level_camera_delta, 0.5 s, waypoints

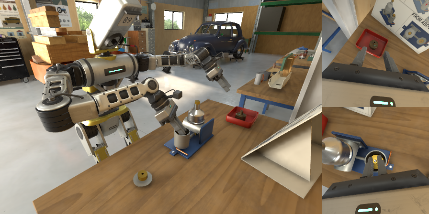R 81 356 530, 61 78 -17, -27 0 -96, 13. L 333 270 788, 64 71 -30, -43 0 -90, 50. Base. Camera 1317, 0 43 90, 100 0 0

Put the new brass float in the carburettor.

R500506500500500500488 L500499500 B500500500
